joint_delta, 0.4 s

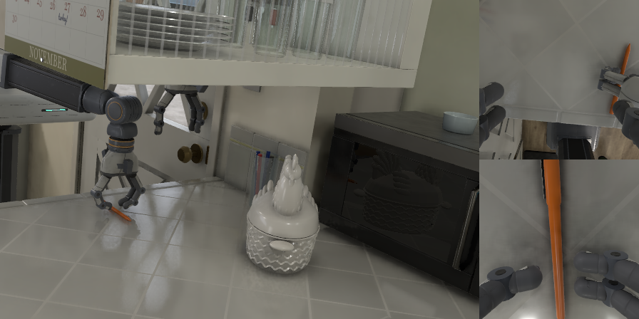R joints -18 85 220 0 -84 -69, 661 25 921, 1 0 -100, 6 100 0, 24, tips 0 -22 130, 12 19 130, -12 19 130. L joints 0 103 227 0 -103 90, 683 170 1121, 0 0 -100, 0 -100 0, 98, tips 0 58 146, 12 -57 147, -12 -57 147. Torso joints 715. Camera 1768 -738 1436, -66 70 -26, 70 71 13

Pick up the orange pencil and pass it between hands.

R499491501499509501496t500502499i500498500m500498500 L500500500500500500501t500501500i500500500m500500500
